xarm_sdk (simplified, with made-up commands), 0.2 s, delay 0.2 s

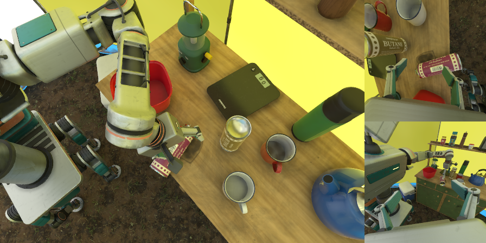R 467 -98 383, -37 88 -29, 84 45 29, 144. L 504 550 125, 15 24 -96, -31 -91 -28, 108. Camera 637 492 741, -29 17 -94, 66 75 -7
right.set_servo_cartesian([466.9, -98.5, 382.6, 134.9, -65.8, 160.8])
right.set_gripper_position(849)
left.set_servo_cartesian([504.1, 549.7, 124.6, -163.8, -3.7, -19.6])
left.set_gripper_position(640)

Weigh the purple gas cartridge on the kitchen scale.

right.set_servo_cartesian([467.1, -98.9, 383.2, 134.7, -65.8, 161.0])
right.set_gripper_position(850)
left.set_servo_cartesian([499.6, 458.3, 120.2, -173.3, 22.8, -59.9])
